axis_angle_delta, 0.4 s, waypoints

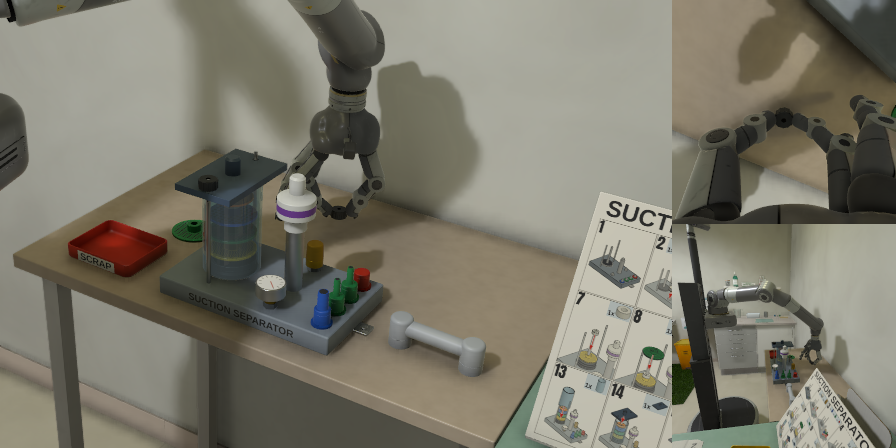R 648 -354 64, -1 1 -100, -25 97 1, 20, tips 0 -23 175, 30 95 177, 0 20 178, -30 96 176. Base. Camera -741 -644 782, 86 18 -47, 24 -97 6

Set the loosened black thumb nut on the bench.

position: 0.0 0.0 -3.7; rotation: -0.53 -0.85 -0.02 0.6; gripper: 0.5; thumb: 0.0 0.7 -0.2; index: 0.0 0.0 0.0; middle: 0.0 -0.9 -0.3; ring: 0.0 0.0 0.0
base: 0.0 0.0 0.0
